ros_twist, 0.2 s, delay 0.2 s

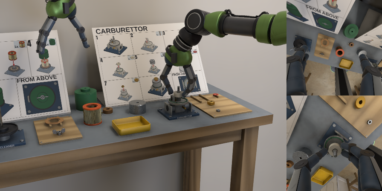R 543 -94 80, -1 -1 -100, -87 -49 1, 34, tips 0 -26 146, 12 25 147, -12 25 147. L 716 221 239, 4 0 -100, 0 -100 0, 126, tips 0 75 145, 12 -74 147, -12 -74 147. Base. Camera -308 627 423, 79 -54 -31, -57 -82 -1

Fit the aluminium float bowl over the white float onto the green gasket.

right_twist: {linear: {x: 0.009, y: 0.011, z: 0.123}, angular: {x: -0.02, y: -0.13, z: 0.26}}
right_gripper: {position: 0.053}
right_thumb: {thumb_x: 0.000, thumb_y: -0.060, thumb_z: 0.000}
right_index: {index_x: 0.000, index_y: 0.060, index_z: 0.000}
right_middle: {middle_x: 0.000, middle_y: 0.059, middle_z: 0.000}
left_twist: {linear: {x: 0.000, y: 0.000, z: 0.000}, angular: {x: 0.00, y: 0.00, z: 0.00}}
left_gripper: {position: 0.126}
left_thumb: {thumb_x: 0.000, thumb_y: 0.000, thumb_z: 0.000}
left_index: {index_x: 0.000, index_y: 0.000, index_z: 0.000}
left_middle: {middle_x: 0.000, middle_y: 0.000, middle_z: 0.000}
cmd_vel: {linear: {x: 0.000, y: 0.000}, angular: {z: 0.00}}
